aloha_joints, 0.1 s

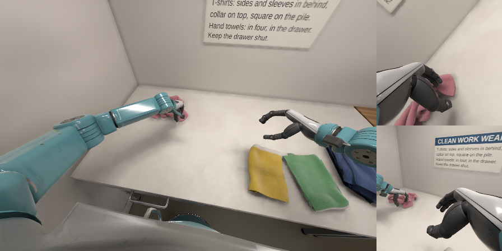R joints 55 80 -65 125 65 -21 58, 460 -212 1042, 11 65 -75, 97 8 21, 50, tips 15 14 124, 21 79 125, 4 80 125. L joints 63 29 -72 77 31 -53 47, 625 156 874, 9 2 -100, -98 16 -9, 49, tips 15 -15 125, 21 -79 125, 4 -79 125. Torso joints 344. Base. Head 10 50. Camera 132 13 1395, 63 11 -77, 18 -98 0
[1.096, 0.499, -1.253, 1.338, 0.547, -0.933, 0.820, 0.51, 0.015, -0.015, 0.125, 0.021, -0.079, 0.125, 0.004, -0.079, 0.125, 0.967, 1.388, -1.126, 2.180, 1.134, -0.364, 1.012, 0.52, 0.015, 0.014, 0.124, 0.021, 0.079, 0.125, 0.004, 0.080, 0.125, 0.344, 0.000, 0.000, 0.000, 0.176, 0.873]

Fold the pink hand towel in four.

[1.111, 0.473, -1.257, 1.282, 0.563, -0.884, 0.768, 0.51, 0.015, -0.014, 0.124, 0.021, -0.078, 0.125, 0.004, -0.078, 0.125, 0.967, 1.388, -1.126, 2.180, 1.135, -0.363, 1.011, 0.52, 0.015, 0.014, 0.124, 0.021, 0.079, 0.125, 0.004, 0.080, 0.125, 0.344, 0.000, 0.000, 0.000, 0.175, 0.873]
